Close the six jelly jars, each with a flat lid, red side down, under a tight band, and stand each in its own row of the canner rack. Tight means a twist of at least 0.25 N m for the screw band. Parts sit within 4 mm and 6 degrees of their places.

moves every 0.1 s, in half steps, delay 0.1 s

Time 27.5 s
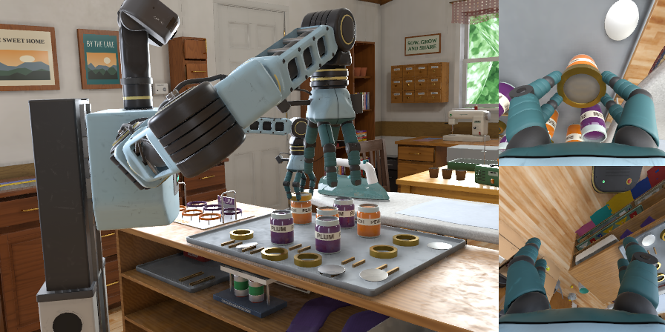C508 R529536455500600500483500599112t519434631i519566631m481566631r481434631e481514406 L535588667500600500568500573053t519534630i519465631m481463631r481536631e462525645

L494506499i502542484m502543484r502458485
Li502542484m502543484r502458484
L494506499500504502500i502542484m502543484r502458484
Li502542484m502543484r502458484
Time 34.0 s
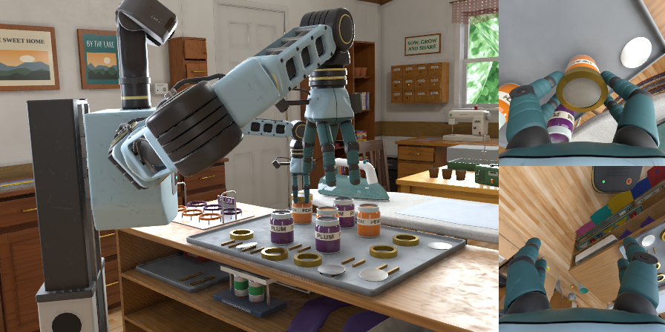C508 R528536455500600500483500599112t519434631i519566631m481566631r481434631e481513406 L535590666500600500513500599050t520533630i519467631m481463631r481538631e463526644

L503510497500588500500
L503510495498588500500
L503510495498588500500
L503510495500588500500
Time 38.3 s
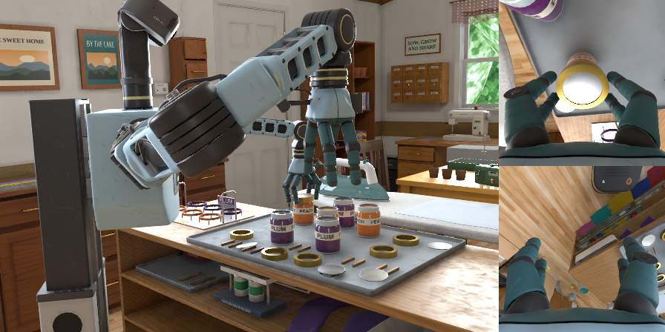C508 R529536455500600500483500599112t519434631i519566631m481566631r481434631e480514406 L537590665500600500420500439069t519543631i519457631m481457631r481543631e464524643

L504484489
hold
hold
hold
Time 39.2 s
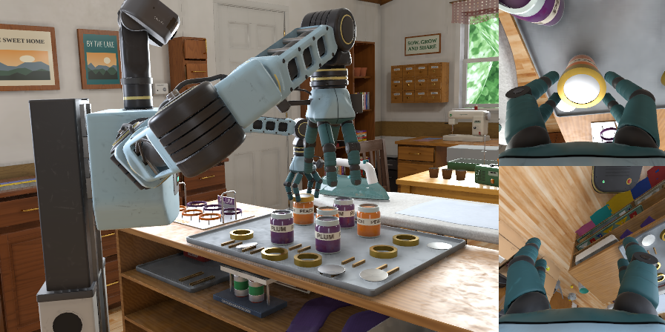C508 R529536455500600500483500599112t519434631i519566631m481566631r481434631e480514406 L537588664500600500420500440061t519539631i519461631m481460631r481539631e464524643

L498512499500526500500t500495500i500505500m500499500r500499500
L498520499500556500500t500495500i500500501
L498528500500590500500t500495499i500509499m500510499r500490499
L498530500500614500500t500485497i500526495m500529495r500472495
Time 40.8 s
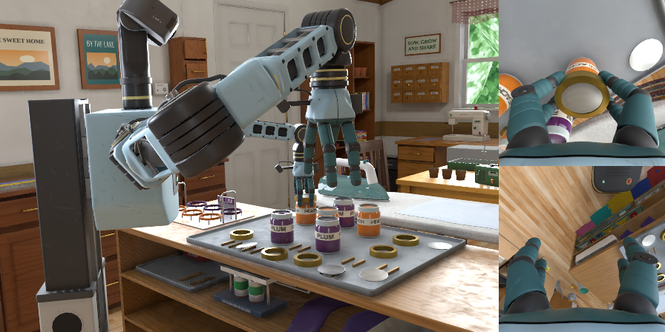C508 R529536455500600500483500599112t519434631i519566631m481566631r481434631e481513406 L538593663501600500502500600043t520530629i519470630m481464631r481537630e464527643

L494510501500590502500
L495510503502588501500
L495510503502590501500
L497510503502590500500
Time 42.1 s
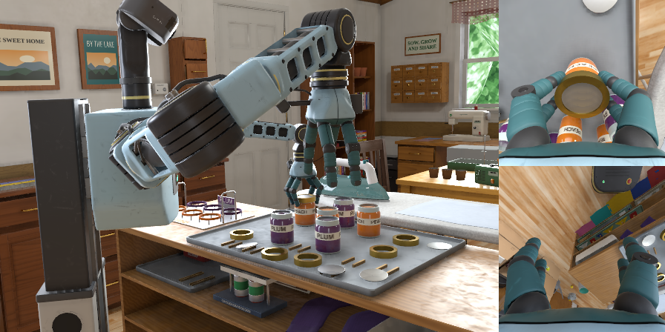C508 R529536455500600500483500599112t519434631i519566631m481566631r481434631e481513406 L538593663500600499590500544043t520529629i519470630m481464631r481536630e465527643

L498498500t500499500i500500501m500499500r500500501
L498498499t500502500i500498500m500498500r500502500
L498498499t500504500i500497500m500496500r500504500
L498498499500492500500t500510500i500491499m500493500r500508499
L498498499500482498500t499512501i500489500m500492500r500508500
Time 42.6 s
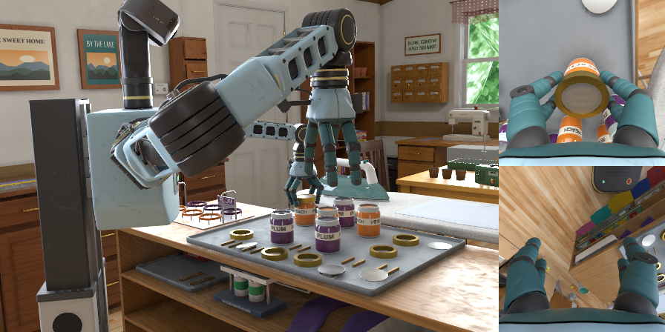C508 R529536455500600500483500599112t519434631i519566631m481566631r481434631e481513406 L538593663500600500590500544049t520532630i519466631m481461631r481539631e464527643

L498498499500460498500t499509501i500491500m500495500r500504500
L498498499500436500500t499504501i500496500m500501500r500499500
L498498499500406500500t499500501i500499501
Re502500501 L498498499500384500500r500497500e503496497
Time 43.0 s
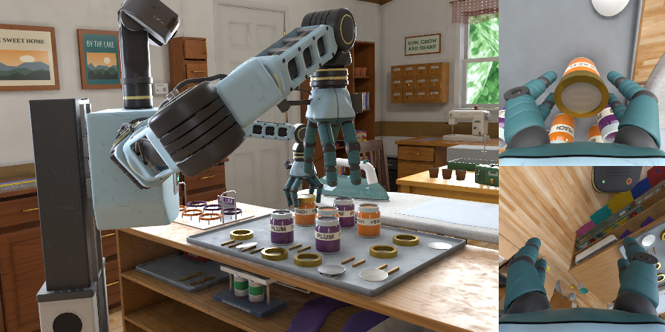C508 R529536455500600500483500599112t519434631i519566631m481566631r481434631e480513406 L538592663501600500580500560070t519543631i519457631m481455631r481545631e464527644

L498500499500372500500
L498498499500366500500r500499501
L498498499500364500500
L498500499500364500500e507496496
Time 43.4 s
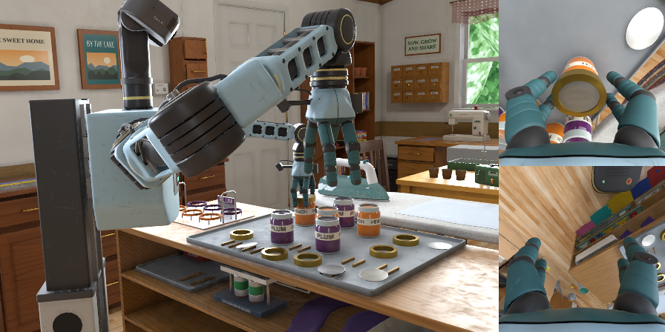C508 R529536455500600500483500599112t519434631i519566631m481566631r481434631e480514406 L538592663501600500524500597069t519542631i519457631m481457631r481543631e464527644

L498500500498364500500m500501501
L498498500498364500500
L498498500498364500500
L498498499500364500500e505498497
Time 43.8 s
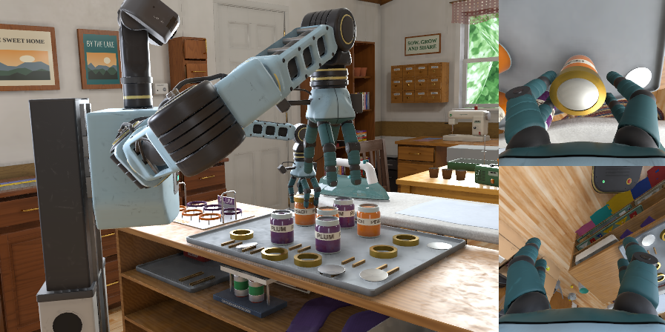C508 R529536455500600500483500599112t519434631i519566631m481566631r481434631e480513405 L538592663500600500448500586069t519542631i519457631m481457631r481543631e464526643

L498500499500364500500
L498498499500364500500i500501500
L498498499500364500500
Re502502501 L498498500500366500500e503496497
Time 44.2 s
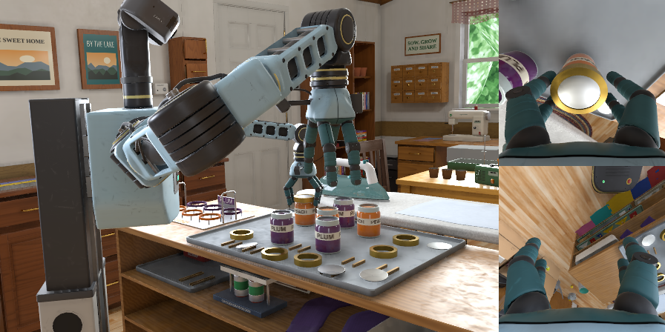C508 R529536455500600500483500599112t519434631i519566631m481566631r481434631e480513405 L538592663500600500403500524069t519542631i519457632m481458632r481543631e464526643

L498500500500378500500
L498498500500394500500
L498498499500430500500
L498498499500462500500
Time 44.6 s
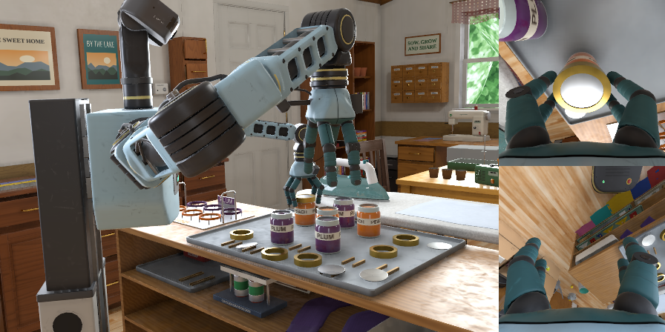C508 R529536455500600500483500599112t519434631i519566631m481566631r481434631e480514406 L538593663500600500411500455069t519542631i519457631m481458632r481543631e465526643

hold
hold
hold
hold
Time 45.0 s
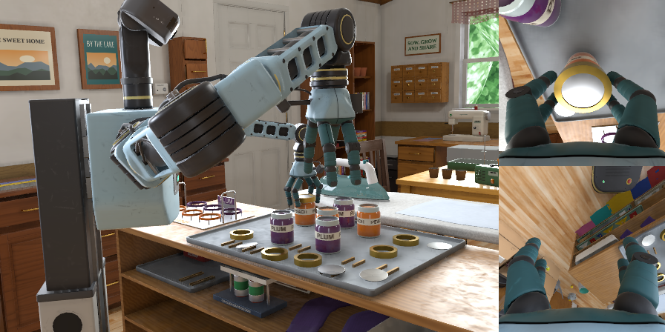C508 R529536455500600500483500599112t519434631i519566631m481566631r481434631e480514406 L538592663500600500420500440069t519542631i519457631m481458632r481543631e465526643

L500482492
L505466485
L505466485
L502478489
hold
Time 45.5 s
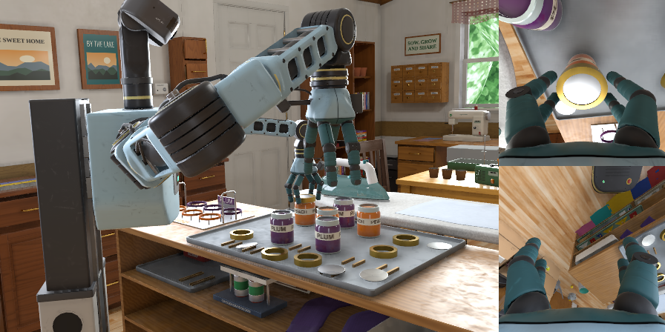C508 R529536455500600500483500599112t519434631i519566631m481566631r481434631e480514406 L538589662500600500420500440069t519542631i519457631m481458632r481543631e464524643

hold
hold
Lt500496500i500504500m500504500r500496500
hold
Lt500496500i500504500r500496500
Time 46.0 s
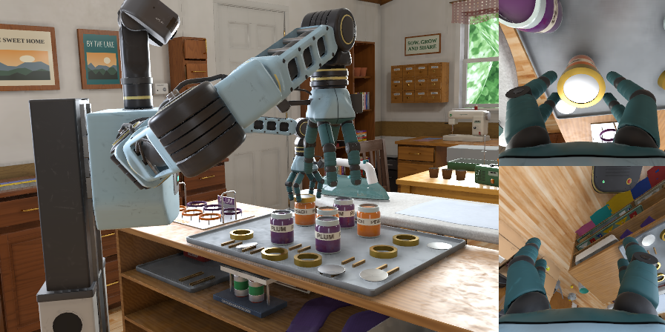C508 R529536455500600500483500599112t519434631i519566631m481566631r481434631e480514406 L538588661500600500420500441068t519542631i519458631m481458632r481542631e464524643

Lt500495500i500504500m500499500r500496500
Lt500495500i500504500r500500499
Lt500495500i500505500
Lt500499500i500500499r500501500
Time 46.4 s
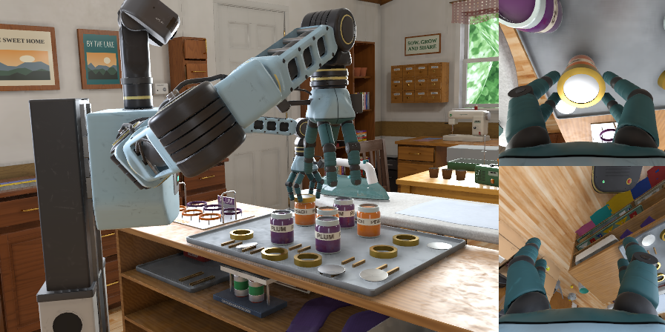C508 R529536455500600500483500599112t519434631i519566631m481566631r481434631e480514406 L538588661500600500420500441057t519536631i519462632m481458632r481539631e464524643

Lt500490498i500516497m500516498r500483498
Lt500479495i500532492m500533493r500467493
Lt500471491i500544484m500545486r500456485
L498498500i500542484m500543486
L498500500
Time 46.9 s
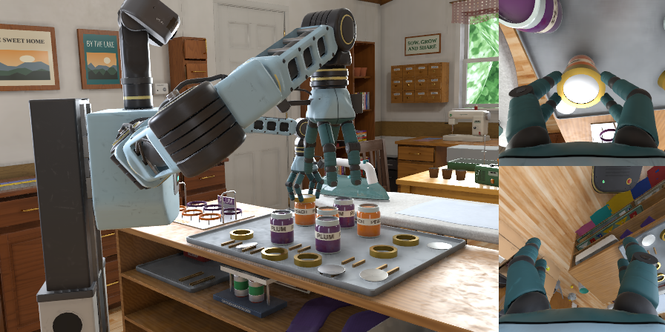C508 R529536455500600500483500599112t519434631i519566631m481566631r481434631e480514406 L539588661499600500420500441051t519533631i519465631m481461631r481537631e464524643

L498504500500504498500
L498516499500528498500
L498530500500556500500e505504495
L498542500500592500500
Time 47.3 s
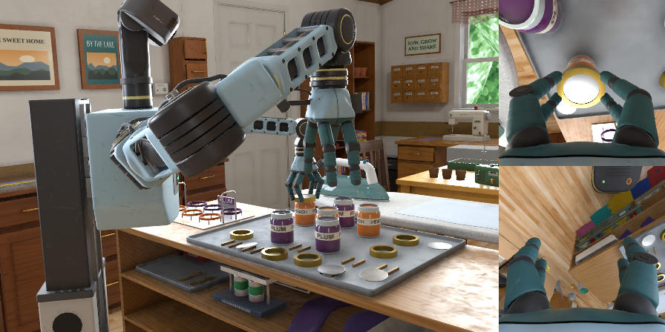C508 R529536455500600500483500599112t519434631i519566631m481566631r481434631e480513406 L539588661500600500418500443050t519532630i519465631m481462631r481537631e464524643

L499552502500612502500
L501504506500494500500
hold
L502500510498444500500
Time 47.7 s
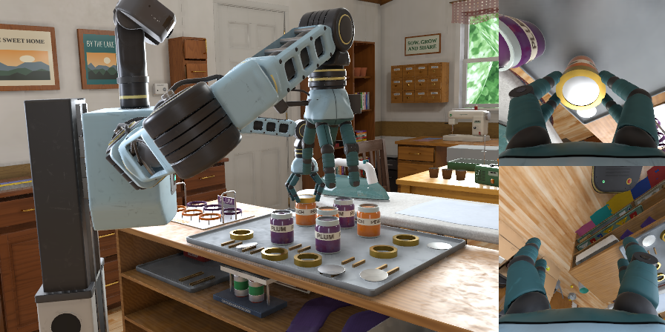C508 R528536454500600501484499599112t519434631i519566631m481566631r481434631e481513406 L539589660501600501402501482049t520530629i519465631m481461631r481536631e466525643

hold
hold
hold
hold
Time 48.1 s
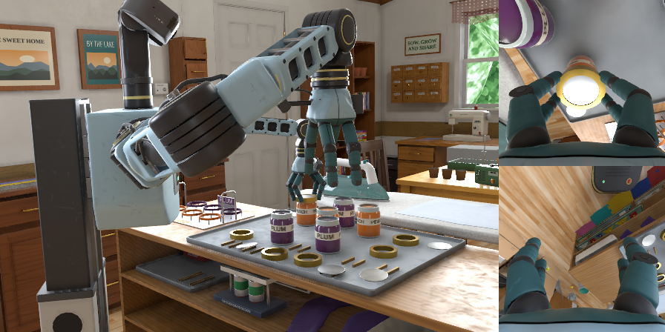C508 R529536455500600500483500599112t519434631i519566631m481566631r481434631e481513406 L540589661501600500409500459049t520530630i519465631m481461631r481536631e465525643

L494472501500496500500
L492438502500488500500
L484396504500474500500
L470368505500462500500e473454506
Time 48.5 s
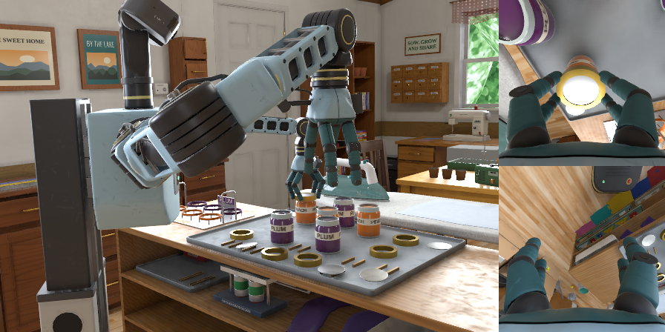C508 R529536456500600500483500599112t519434631i519566631m481566631r481434631e480513406 L539586661500600500410500457049t520530630i519465631m481461631r481536631e464524643

L441366510500452500500
L411380517500448500500
L381410526500446500500
L364436532500446500500
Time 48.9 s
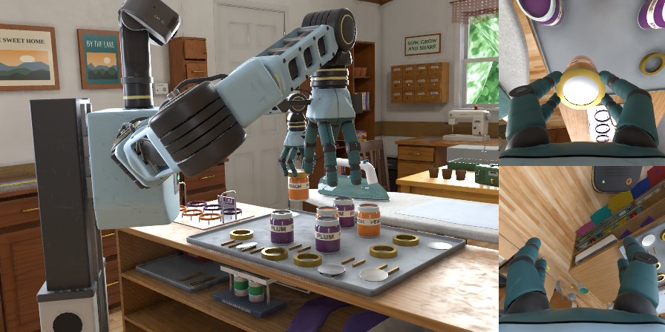C508 R529536455500600500483500599112t519434631i519566631m481566631r481434631e480513405 L532566663501600500423501437049t520530630i519465631m481461631r481536631e456517646

L352460535499446502500
L348476533499446502500
L348488533499446502500
L348492533499446502500
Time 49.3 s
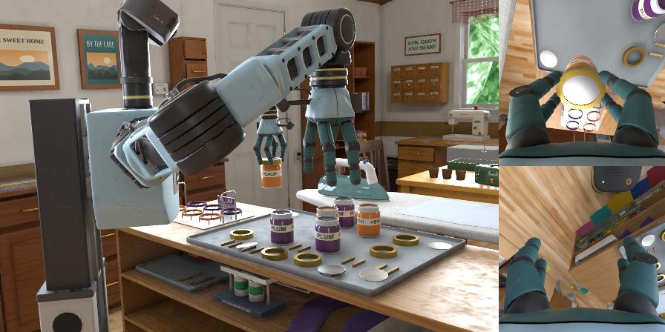C508 R529536456500600500483500599112t519434631i519566631m481566631r481434631e480513406 L509558669501600501445501416049t520530630i519465631m481461631r481536631e436521651

L348496533499446502500
L346496534499446502500
L345498532499446502500
L349498531499448502500e406532466
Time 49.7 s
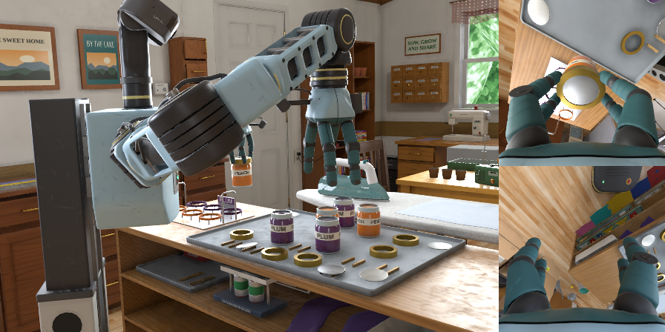C508 R529536456500600500483500599112t519434631i519566631m481566631r481434631e481513406 L484557675501600500473501404049t520530630i519465631m481461631r481536631e417530650

L365496527499454502500e414512465
L388496522500462502500e427494468
L427494515500474502500
L463496507
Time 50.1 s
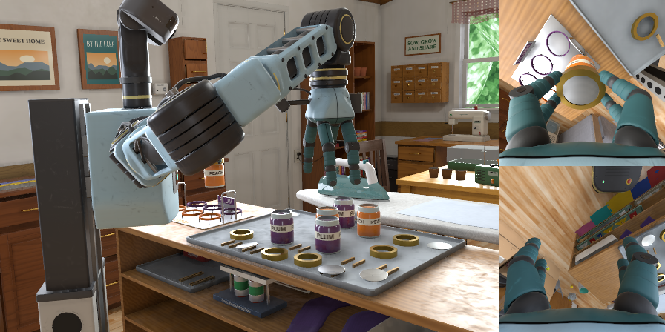C508 R529536456500600500483500599112t519434631i519566631m481566631r481434631e481513406 L462557681501600500500500400049t520530630i519465631m481461631r481536631e402534644

hold
hold
L497496497500500502500
hold
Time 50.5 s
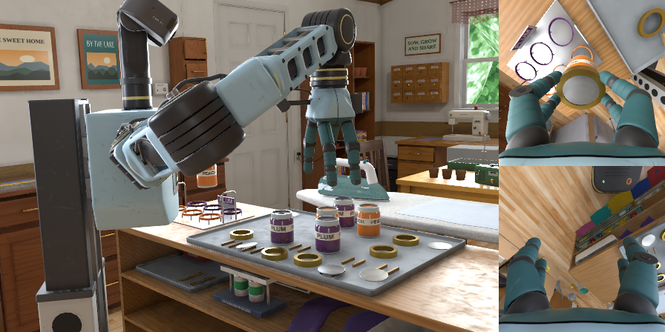C508 R529536456500600500483500599112t519434631i519566631m481566631r481434631e481513406 L458557682501600500506500400049t520530630i519465631m481461631r481536631e399533643

L499510496
L503536497e486486493
L507568496e479480489
L503592497e474480486
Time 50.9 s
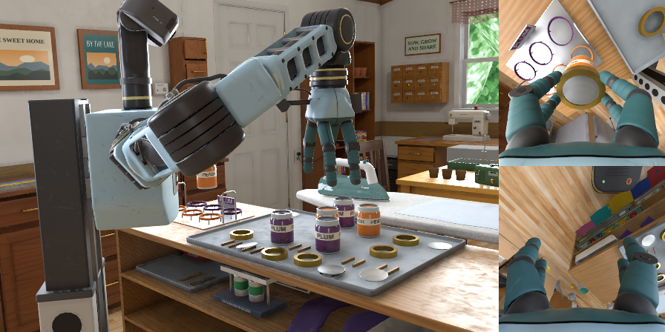C508 R529536456500600500483500599112t519434631i519566631m481566631r481434631e481513406 L458560682500600500506500400049t520530630i519465631m481461631r481536631e398533643

L500600498
L498596499
L497578497
L497556497
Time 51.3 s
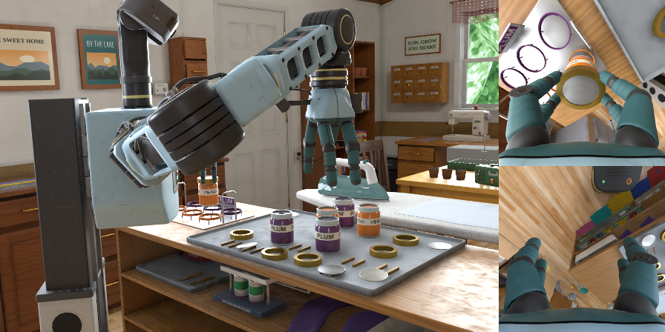C508 R529536456500600500483500599112t519434631i519566631m481566631r481434631e481513406 L458576682499600500506500400049t520530630i519465631m481461631r481536631e395531641

L497538497
L497530497
L497528497
L498526499
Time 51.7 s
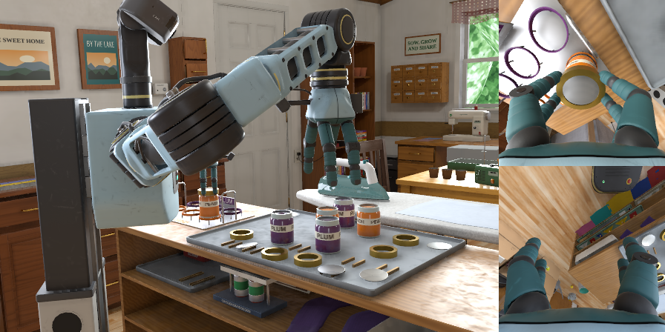C508 R529536456500600500483500599112t519434631i519566631m481566631r481434631e481513406 L458585682500600500506500400049t520530630i519465631m481461631r481536631e394531640

L498520499
hold
hold
L497498497
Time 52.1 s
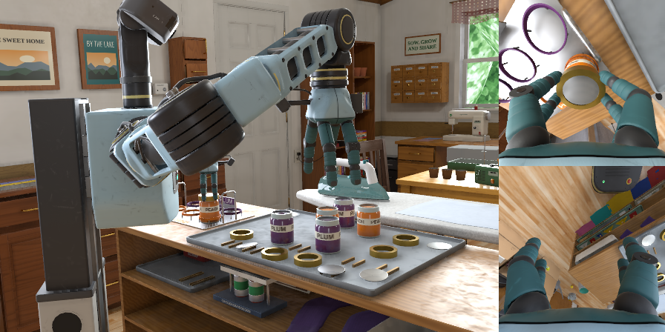C508 R529536456500600500483500599112t519434631i519566631m481566631r481434631e481513406 L458589682500600500506500400049t520530630i519465631m481461631r481536631e394531640

hold
hold
L500498498t499482495i500532490m500533492r500468491
Lt500494499i500511499m500512499r500489499
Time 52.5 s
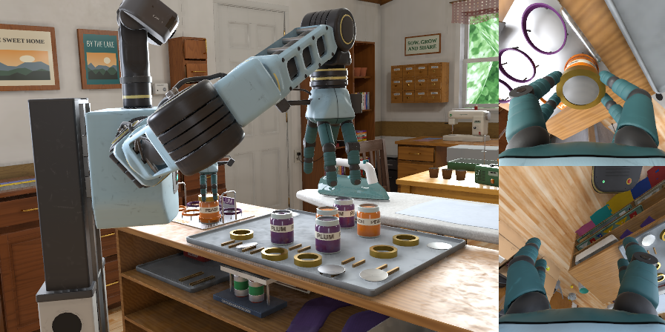C508 R529536456500600500483500599112t519434631i519566631m481566631r481434631e481513406 L458589682500600500506500400049t520530630i519465631m481461631r481536631e394531640

Lt500501500i500499500m500499500r500501500
Lt500503500i500497500m500497500r500503500
Lt500504500i500495500m500495500r500505500
Lt499508501i500495500m500495500
Lt499509501r500504500
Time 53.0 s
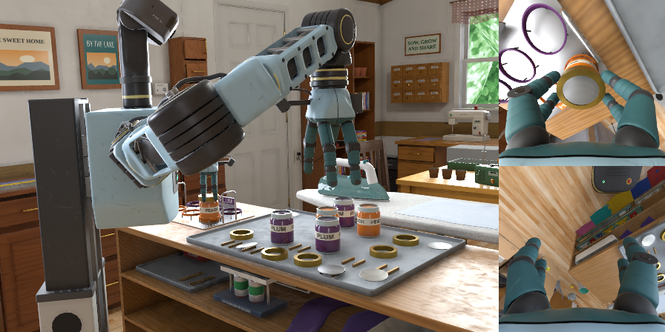C508 R529536455500600500483500599112t519434631i519566631m481566631r481434631e481513406 L459589682500600500506500400057t521534630i519461631m481457631r481540631e394531640

Lt498505501i500499500m500501500r500500501
L498494499m500504500r500499500
L498472499500506500500r500498500
L502448491500516500500e500504500
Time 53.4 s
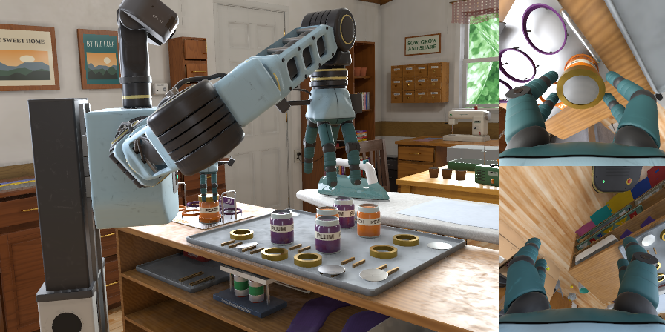C508 R529536455500600500483500599112t519434631i519566631m481566631r481434631e481513406 L458589682500600500506500400065t519541631i519459631m481457631r481541631e394531640

L521434460500532500500m500502500
L545434422500546500500
L568450388500556500500
L580468368500558500500
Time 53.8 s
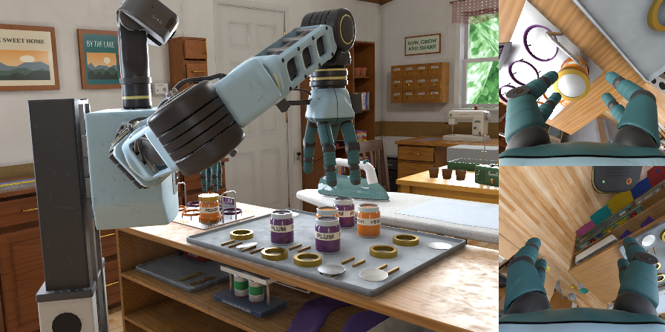C508 R529536456500600500483500599112t519434631i519566631m481566631r481434631e481513406 L463579674500600501487501401065t518541631i519459631m481459631r481541631e394531640

L584484359498560500500e540500523
L586492357498560500500
L586496357498562500500
L586498357498562500500
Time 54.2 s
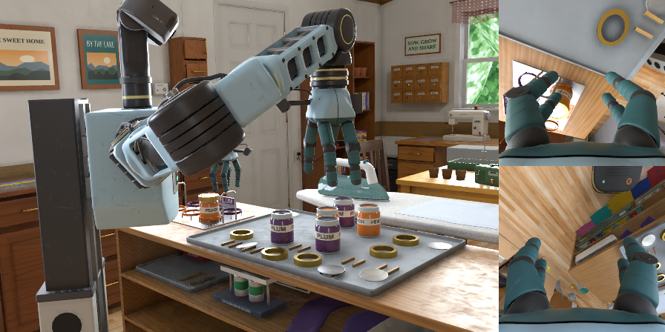C508 R529536455500600500483500599112t519434631i519566631m481566631r481434631e481513406 L477576652500600501455501411065t518541631i519459631m481460631r481541631e400530643

L585500355498562500500
L585500355498560500500
L585500355498560499500
L585500355496562499500
